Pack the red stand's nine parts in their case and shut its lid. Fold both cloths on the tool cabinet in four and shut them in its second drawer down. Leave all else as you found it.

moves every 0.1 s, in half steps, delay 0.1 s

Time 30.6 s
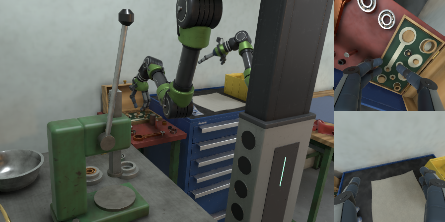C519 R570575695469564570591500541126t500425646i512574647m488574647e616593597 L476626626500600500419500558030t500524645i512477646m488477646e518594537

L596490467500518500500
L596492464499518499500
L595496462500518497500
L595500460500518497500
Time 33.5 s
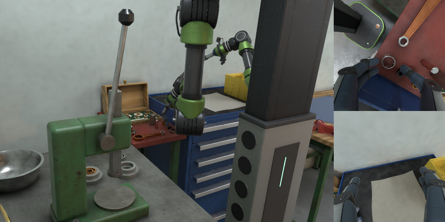C519 R570575695469564570591500541126t500425646i512574647m488574647e616593597 L517639600504600498413504549046t500532645i512469646m488469646e527598507

L501528496
hold
hold
hold
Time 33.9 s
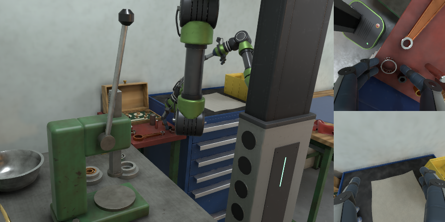C519 R570575695469564570591500541126t500425646i512574647m488574647e616593597 L517643599504600498412504548046t500532645i512469646m488469646e527598506

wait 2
Lt500496500i500505500m500505500
hold
Lt500496500i500505500m500505500
Lt500496500i500505500m500505500
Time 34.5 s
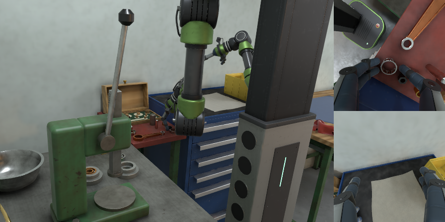C519 R570575695469564570591500541126t500425646i512574647m488574647e616593597 L517643599504600498412504548040t500530645i512472646m488472646e527598506

Lt500496500i500505500m500505500
Lt500496500i500505500m500505500
Lt500496500i500505500m500505500
Lt500496500i500505500m500505500
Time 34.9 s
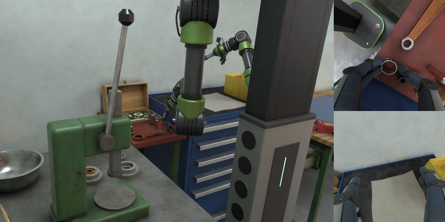C519 R570575695469564570591500541126t500425646i512574647m488574647e616593597 L517644599504600498412504548030t500525645i512478646m488477646e527598506

Lt500499500i500501500m500501500
Lt500495499i500503499m500504499
Lt500491497i500506498m500506498
Lt500489496i500508497m500508497
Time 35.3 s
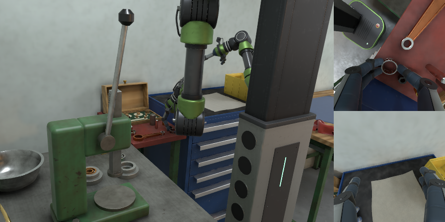C519 R570575695469564570591500541126t500425646i512574647m488574647e616593597 L517643599504600498412504548029t500525646i512479647m488479647e527598506

Lt500489496i500509497m500509497
Lt500490497
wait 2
L499486499
L499474499
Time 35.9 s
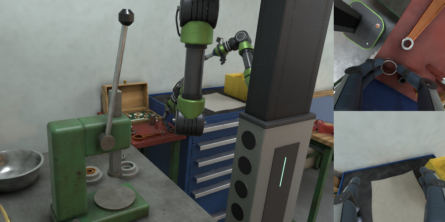C519 R570575695469564570591500541126t500425646i512574647m488574647e616593597 L517644599504600498412504548026t500523645i512480646m488479646e527598506

L496460504500508500500
L492454514500518500500
L484450529500528500500
L476448541500534500500
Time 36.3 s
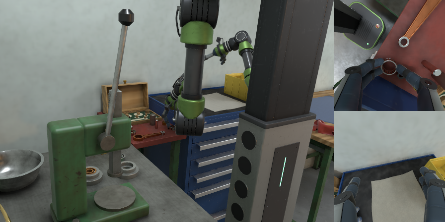C519 R570575695469564570591500541126t500425646i512574647m488574647e616593597 L517639600503600498414504551026t500523645i512480646m488479646e527598507

L471452549500540500500
L468460552500540500500
L465472555500534500500
L461480559501526501500
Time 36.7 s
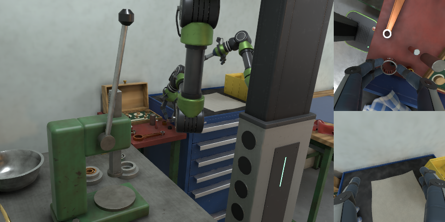C519 R570575695469564570591500541126t500425646i512574647m488574647e616593597 L513631607503600497426505567026t500523645i512480646m488479646e527598514

L457490564501518501500
L456496568503516500500
L455498572501514499500
L453498574500514500500
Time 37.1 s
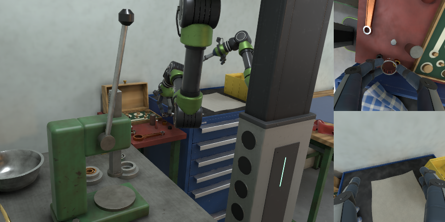C519 R570575695469564570591500541126t500425646i512574647m488574647e616593597 L506629618503600496435505576026t500523645i512480646m488479646e526597524

L452500575501514501500
L450500574501514501500
L450502574501514501500
L452504573503512500500
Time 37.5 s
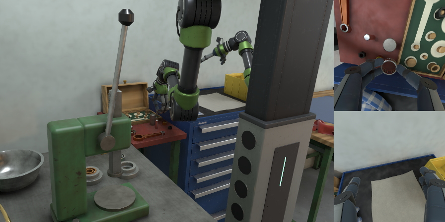C519 R570575695469564570591500541126t500425646i512574647m488574647e616593597 L499630630503600496442505581026t500523645i512480646m488479646e523594535

L458516562503510500500
L469526548501508499500
L481536526500506500500
L492536512
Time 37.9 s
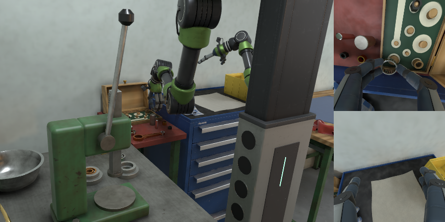C519 R570575695469564570591500541126t500425646i512574647m488574647e616593597 L492632641503600496447505585026t500523645i512480646m488479646e519591545

L497528503501502501500
L499516499
L500506497
hold
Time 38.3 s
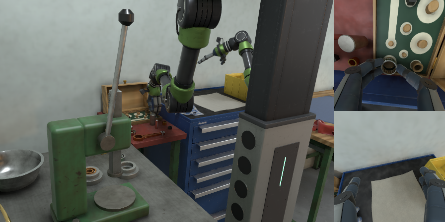C519 R570575695469564570591500541126t500425646i512574647m488574647e616593597 L491637643502600496448505585026t500523645i512480646m488479646e519591546

hold
hold
L501500499
L501502499
L501506499
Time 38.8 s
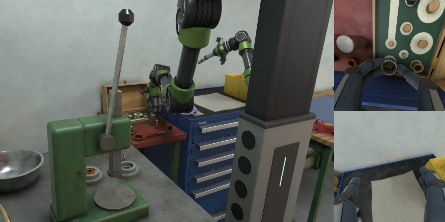C519 R570575695469564570591500541126t500425646i512574647m488574647e616593597 L491637643502600496448504586026t500523645i512480646m488479646e519591546

L500508497
L500510497
L500510497
L500510497
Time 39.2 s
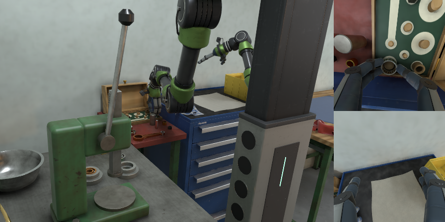C519 R570575695469564570591500541126t500425646i512574647m488574647e616593597 L491639643502600496448504586026t500523645i512480646m488479646e519591546

hold
L500504497
hold
hold
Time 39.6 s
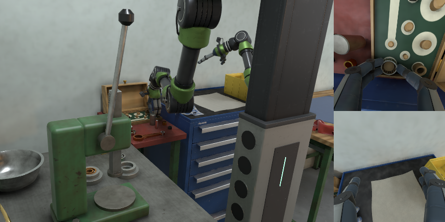C519 R570575695469564570591500541126t500425646i512574647m488574647e616593597 L491640643502600496448504586026t500523645i512480646m488479646e519591546

hold
Lt500493498i500507498m500507498
Lt500498499i500502499m500502499
Lt500501500i500499500m500499500
Lt500502500i500498500m500498500
Lt500503500i500497500m500497500
Lt500502500
hold
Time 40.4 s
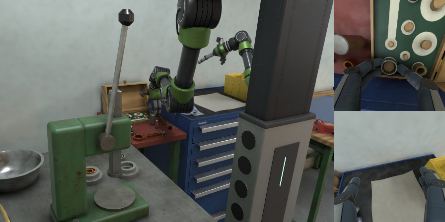C519 R570575695469564570591500541126t500425646i512574647m488574647e616593597 L491640643502600496448504586031t500525645i512478647m488477647e519591546

Li500497500m500498500
Lm500498500
Lt500500501
Lt500501501
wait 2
L500484497
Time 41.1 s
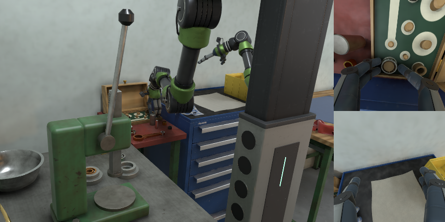C519 R570575695469564570591500541126t500425646i512574647m488574647e616593597 L491640643502600496448504586036t500527646i512474647m488474647e519591546

L501466496
L507450490
L513444480500498500500
L527456459500494500500
